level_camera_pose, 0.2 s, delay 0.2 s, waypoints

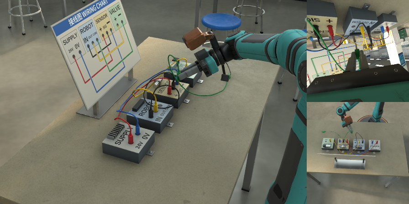R 101 671 1215, -89 44 -16, 16 -4 -99, 12. Camera 835, 0 54 84, 100 -1 0
R525668554411544484516496401012

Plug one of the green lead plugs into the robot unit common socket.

R512679551411542483519500402000
